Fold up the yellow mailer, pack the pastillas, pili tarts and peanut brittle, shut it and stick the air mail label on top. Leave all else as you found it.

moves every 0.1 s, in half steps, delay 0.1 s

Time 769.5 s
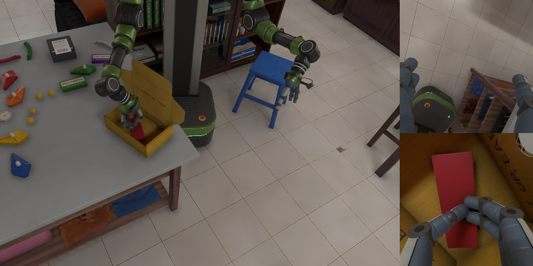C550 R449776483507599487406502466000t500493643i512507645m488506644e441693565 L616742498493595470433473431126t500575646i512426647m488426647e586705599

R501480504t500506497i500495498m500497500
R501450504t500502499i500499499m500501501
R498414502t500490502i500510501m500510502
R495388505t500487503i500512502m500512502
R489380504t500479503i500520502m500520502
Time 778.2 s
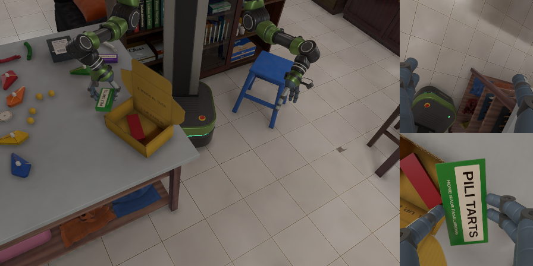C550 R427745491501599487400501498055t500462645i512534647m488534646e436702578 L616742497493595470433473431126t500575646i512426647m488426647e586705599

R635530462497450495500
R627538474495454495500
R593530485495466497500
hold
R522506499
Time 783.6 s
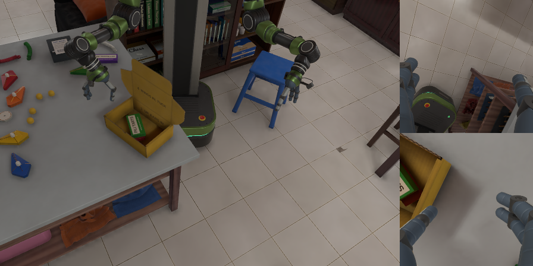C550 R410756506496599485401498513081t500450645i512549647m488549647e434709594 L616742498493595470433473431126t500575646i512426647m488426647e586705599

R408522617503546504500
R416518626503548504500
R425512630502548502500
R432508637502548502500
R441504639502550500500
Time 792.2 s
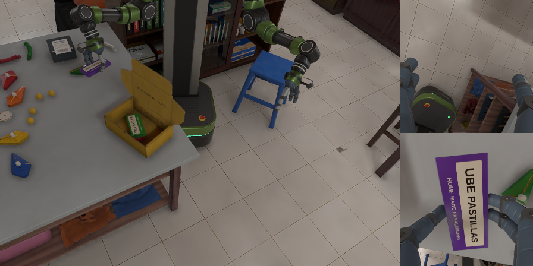C550 R401751547491599494419496558051t500466645i512534647m488534646e448716623 L616742497493595470433473431126t500575646i512426647m488426647e586704599

R543488362493448506500
R552488365491448506500
R565486370491448506500
R578484376491448504500
R592484383492450502500
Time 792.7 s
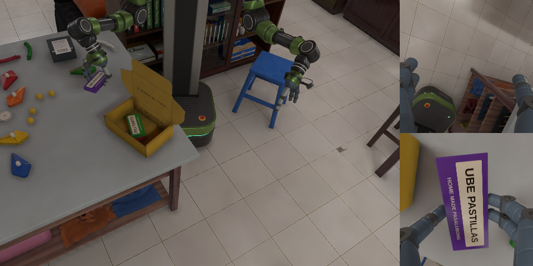C550 R410749518490598485403494524051t500466645i512534647m488534646e439712602 L616742497493595470433473431126t500575646i512426647m488426647e586705599

R602484389495452497500
R610486398499456496500
R617490404501456494500
R621498412505458493500
R622508418509456492500
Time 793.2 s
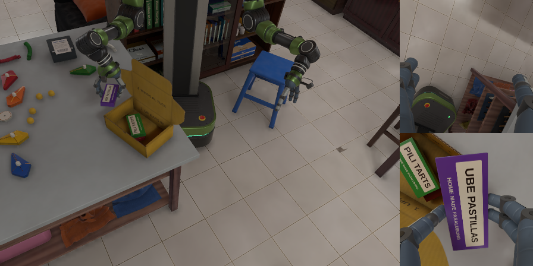C550 R428747499495598482400495497051t500466645i512534647m488534646e439708589 L616742498493595470433473431126t500575646i512426647m488426647e586705599

R620522426512456491500
R613532436514456489500
R583526458512468491500
R548516478
hold
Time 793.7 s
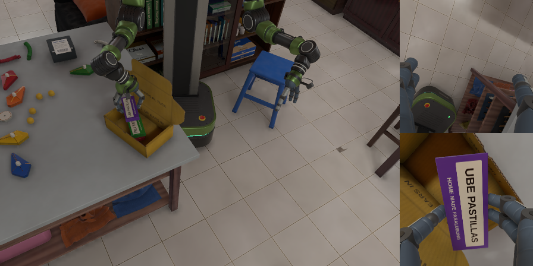C550 R450751485505599490405502469051t500466645i512534647m488534646e443698571 L616742497493595470433473431126t500575646i512426647m488426647e586705599

hold
hold
hold
R500510502
R500524502
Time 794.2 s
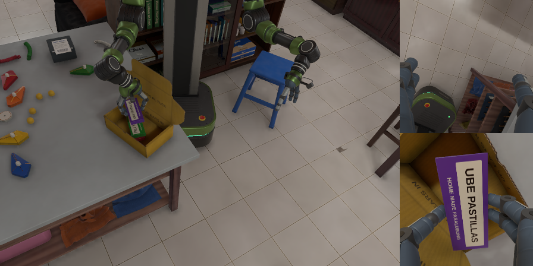C550 R453752484506599491406503466051t500466645i512534647m488534646e443696569 L616742498493595470433473431126t500575646i512426647m488426647e586705599

R500544502
R498558502
R498564502
R499562504
R499554504
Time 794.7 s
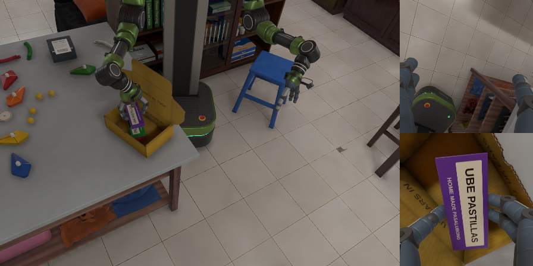C550 R453760484507599491406503466051t500466645i512534647m488534646e443696568 L616742498493595470433473431126t500575646i512426647m488426647e586705599

R499544504
R498534502
R498524502500500500500
R500514502
R500506502
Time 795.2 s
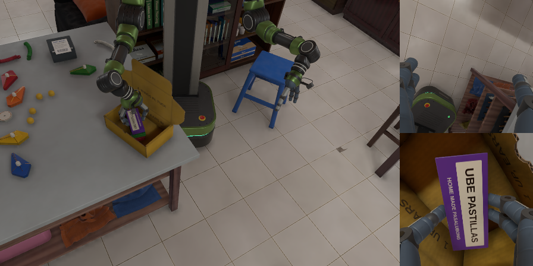C550 R452769484506599492406503466051t500466645i512534647m488534646e443695567 L616742498493595470433473431126t500575646i512426647m488426647e586705599

hold
hold
hold
R498500502 L484504510491510496500
R498502502t500510499i500491499m500491499 L468508515484520491500
Rt500503500i500497500m500497500 L455514521477528486500
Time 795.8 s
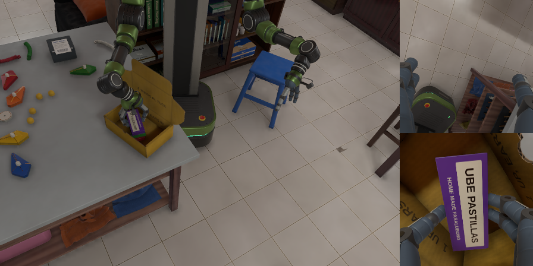C550 R453770484506599492406503466051t500466645i512534647m488534646e443694566 L616742498493595469432473432126t500575646i512426647m488426647e585705599

Rt500499500i500501500m500501500 L450514523474532485500
Rt500498500i500502500m500502500 L446514525472532483500
R500494502t500498500i500503500m500503500 L446514525470532486500
R500458502t500497500i500504500m500504500 L444510528470532486500
R498418502t500496500i500504500m500504500 L446508527469532486500
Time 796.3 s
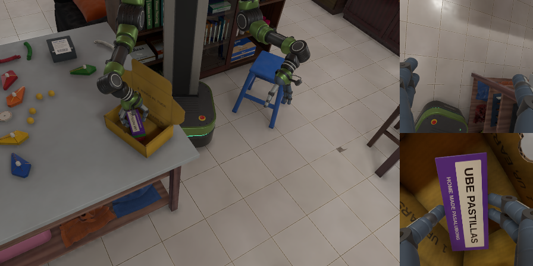C550 R452770484506599492406503466057t500463645i512537647m488537646e443694566 L606745502495588454417470453126t500575646i512426647m488426647e578711610

R488392502498500498500t500488500i500511500m500511500 L449504531468532484500
R474388501491504498500t500481500i500518500m500519500 L454500534466530485500
R439412500480508494500t500476500i500524500m500524500 L463498540466528485500
R407438503470514492500t500475500i500526500m500522501 L472498543467526488500
R385456505461518490500t500485500i500518499 L483498534476518491500
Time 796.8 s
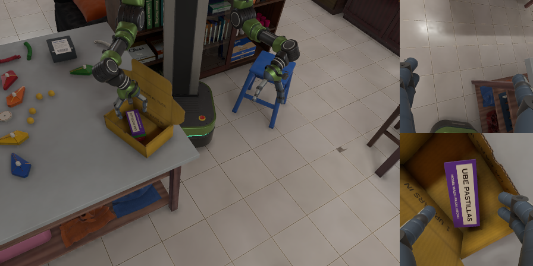C550 R449754483507599488406503467095t500443646i512556648m488556647e442697570 L598746506493579439407472475126t500575646i512426647m488426647e573714618

R376464511455520489500t500490499m500510499
R377464519453520489500
R381462529451518492500 L499498504498502500500
R390460539452518494500
R400456549450516496500
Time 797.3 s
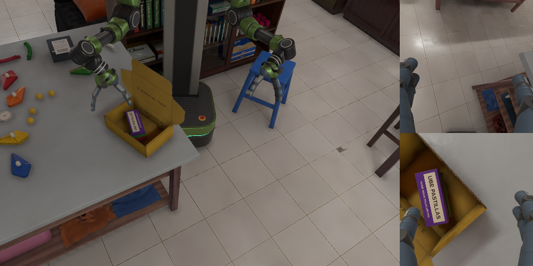C550 R427746485511591460402503478126t500425645i512573647m488573647e435704583 L596746510491572431405474485126t500575646i512426647m488426647e570715623

R414452561450516496500
R430450568449514498500
R450448576449510498500
R467450576451508500500
R484462559463506499500
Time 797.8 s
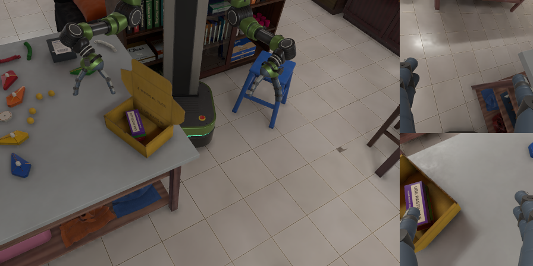C550 R410736496508570430401499488126t500425645i512573647m488574646e436713605 L596745510490572431405473486126t500575646i512426647m488426647e570715623

hold
R497490515
hold
hold
hold
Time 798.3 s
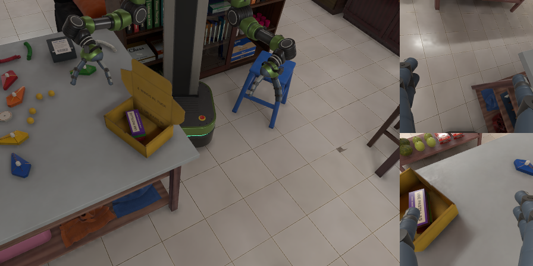C550 R409732501507561421401498490126t500425645i512573647m488574646e439714611 L596746510490572431405473485126t500575646i512426647m488426647e570715623

B500500499
B502503494
B505509484
B510516472
B514523460
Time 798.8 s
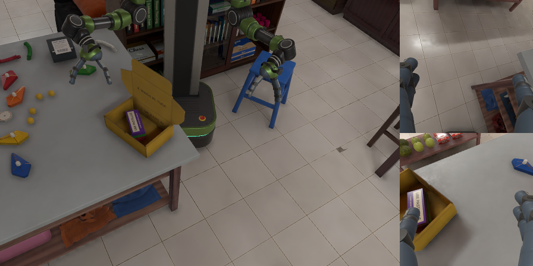C550 R406732503505561421400498493126t500425645i512573647m488574646e441714612 L593745507488572432404473488126t500575646i512426647m488426647e573715619

B518528449
B521533440
B524537432
R500498502 B526540426
B528542421
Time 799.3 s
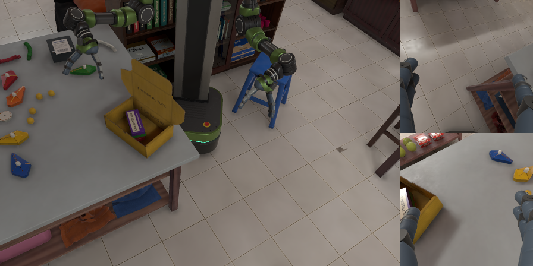C550 R396732515490561421401498511126t500425645i512573647m488574646e449714615 L581745485476572435404473505126t500575646i512426647m488426647e580715600

B529543419
B529544418
B529544418
B528543421
B527540426
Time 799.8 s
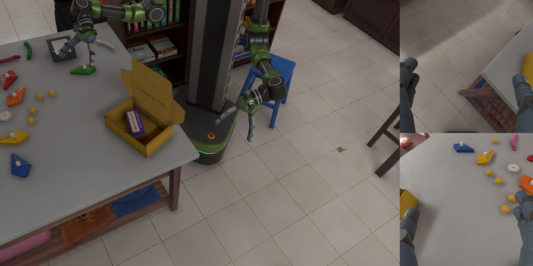C550 R384732539466561428409498541126t500425645i512573647m488574646e466714619 L550746453457572446410473535126t500575646i512426647m488426647e585715560

B524536433
L498498502 B521532441
B517527450
B513521460
B509515472
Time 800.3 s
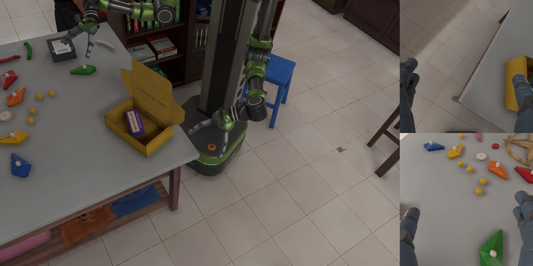C550 R380732558451561437420498560126t500425645i512573647m488574646e477714618 L523746438446572456420473554126t500575646i512426647m488426647e581715537

B505509484
hold
hold
hold
hold
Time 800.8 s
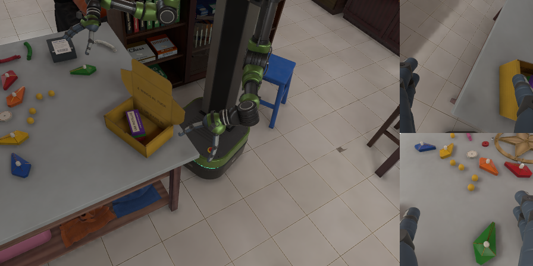C550 R379732562449561439423498563126t500425645i512573647m488574646e478714618 L518746436445572459422473557126t500575646i512426647m488426647e580715534

hold
hold
hold
hold
hold
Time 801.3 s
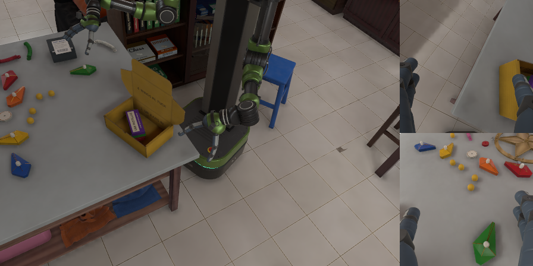C550 R379732562449561439423498563126t500425645i512573647m488574646e478714618 L518746436445572459422473557126t500575646i512426647m488426647e580715534

R502502502 L500502502
R502514502e498516500 L502516502e500516498
R502532500e498534500 L502532500e500534498
R500546500e498550500 L502546502e500550498
R500550500e498552500 L500548500e500552498
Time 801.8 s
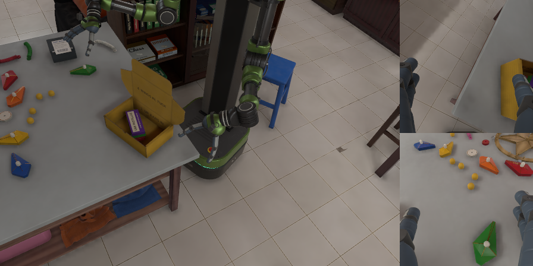C550 R379735562449561439423498563126t500425645i512573647m488574646e478716618 L518749436445572459422473557126t500575646i512426647m488426647e580716534

R500538502e498542500 L500538502e500542498
hold
hold
L502502502
hold
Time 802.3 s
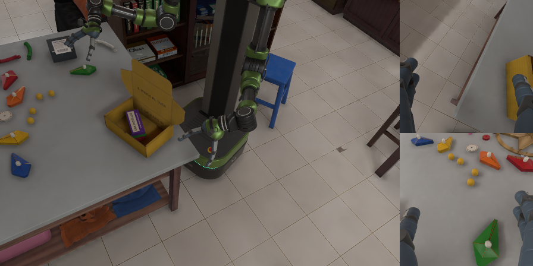C550 R379741562449561439423498563126t500425645i512573647m488574646e478723618 L518754436445572459422473557126t500575646i512426647m488426647e580724534

hold
R540504486495492503500 L531512532484502503500
R577508470487482507500 L558522566471504506500
R612510458482474510500 L580522600459508510500
R628506455480472510500 L578510619456514513500
R632504456480470510500 L542492626458522515500
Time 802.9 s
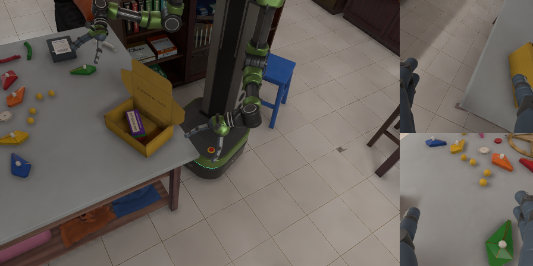C550 R390742557453556432418499557126t500425645i512573647m488574646e485724618 L526757445441564450425479562126t500575646i512426647m488426647e582725544

R631504454480472510500 L497478623462530516500
R631502452480472510500 L449462607465534517500
R631498450478472511500 L414452589468536521500
R627494443475472509500 L402442578468536523500
R624490436475472509500 L402438571466534525500
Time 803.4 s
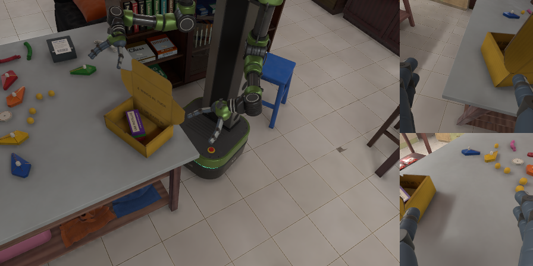C550 R415742548463543418409499541126t500425645i512573647m488574646e502725621 L521751465426544450440489579126t500575646i512426647m488426647e585724564

R618488429475474507500 L419430572464534526500
R615486425473476508500 L439430570466530525500
R613484426475478507500 L462446555475524519500
R608480431476480505500 L481466535
R579484449482484504500 L493484516
